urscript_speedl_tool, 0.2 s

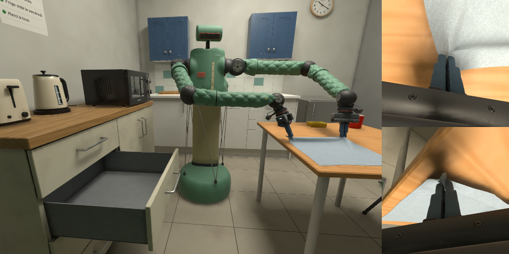R 558 279 950, 36 89 -29, 64 0 77, 2. L 847 282 943, -8 97 -22, -95 -1 30, 3. Camera 1066, 0 24 97, 100 0 0

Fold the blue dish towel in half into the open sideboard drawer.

speedl(in_tool([-0.015, -0.124, -0.120, -0.16, 0.17, -0.35]), a=5) # right
rq_move(244) # right
speedl(in_tool([0.018, 0.124, -0.112, 0.07, -0.14, -0.34]), a=5) # left
rq_move(242) # left
